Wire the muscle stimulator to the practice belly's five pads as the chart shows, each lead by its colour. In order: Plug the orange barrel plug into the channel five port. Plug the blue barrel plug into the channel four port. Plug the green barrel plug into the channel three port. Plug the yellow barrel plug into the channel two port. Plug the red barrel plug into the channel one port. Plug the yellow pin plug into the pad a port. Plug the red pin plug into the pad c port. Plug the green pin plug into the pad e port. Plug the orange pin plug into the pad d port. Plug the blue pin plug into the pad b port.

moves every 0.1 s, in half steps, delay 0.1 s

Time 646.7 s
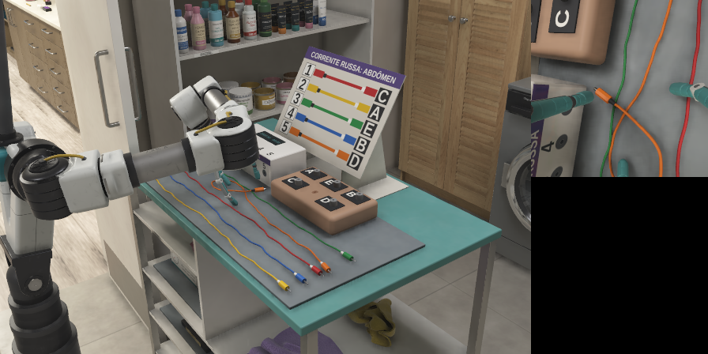C526 R474700640547588510414548482116t500456700i561544699m439544699e475629552

R497470500i481481501m519482501
R497478500i484483500m515484500
Rm508490499
R497494500
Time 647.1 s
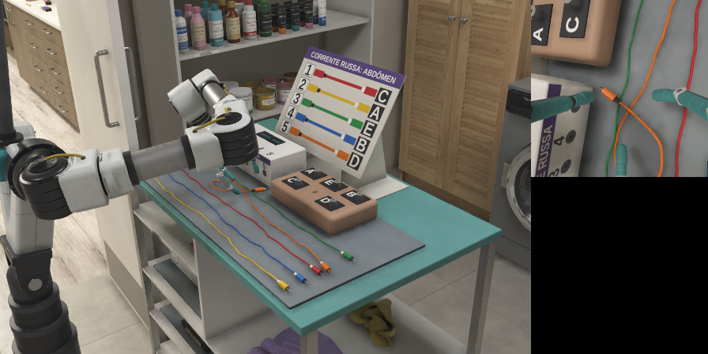C526 R474695640547588510414548482082t500456700i542526700m458526700e475627551

hold
Rm501500500
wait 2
Rt500504493i497498495m503498496
Rt500510478i492495480m508495481
Rt500513469i489493469m511493469
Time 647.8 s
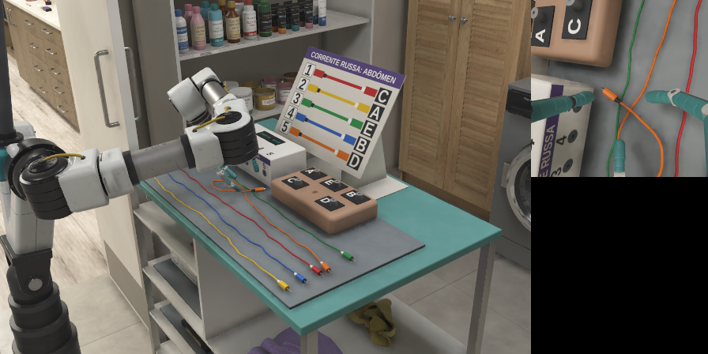C526 R474695640547588510414548482069t500459695i535521696m464521697e475627551

Rt500511477i491495475m509495475
Rt500510490i492495488m508496488
Rt500499499i501500500m499501500
Rt500508496i491495495m509495495
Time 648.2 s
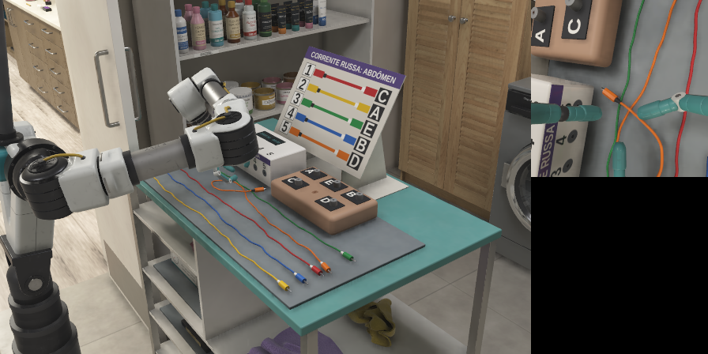C526 R474695640547588510414548482038t500475668i522513668m478513668e475627551

Rt500504500i497498499m503498499
Rt500506497i493496496m507496496
Rt500498502i501501502m499501502
Rt500502499i497498499m503498499
